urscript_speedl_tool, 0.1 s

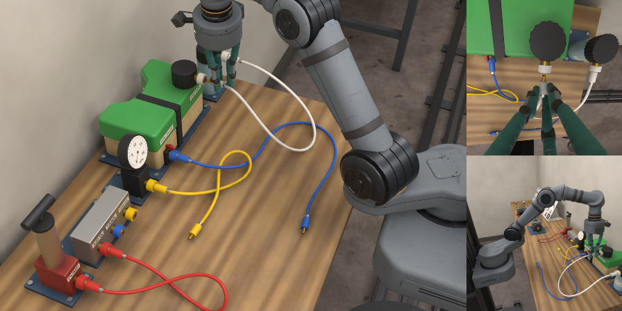R -15 835 1060, 5 99 12, -39 -10 92, 20. Base. Camera 989, 1 71 70, 100 -1 0

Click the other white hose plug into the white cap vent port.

speedl(in_tool([0.022, 0.022, 0.002, 0.00, 0.00, 0.00]), a=5)
rq_move(231)
set_base([0.000, 0.000, 0.00])
